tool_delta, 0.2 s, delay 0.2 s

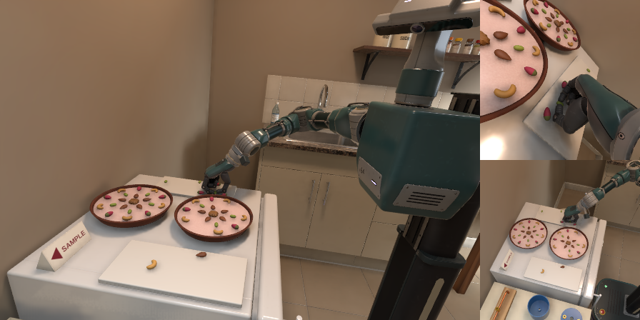R -53 423 803, 0 100 1, -100 0 -9, 0, tips 18 35 106, 19 55 108, 7 44 72, -10 40 64, -21 39 57. Base. Camera 432, 3 33 94, 100 -9 0

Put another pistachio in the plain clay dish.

R528494467500500516500t500503499i500496498m500500496r500501496l500501497 B500500500
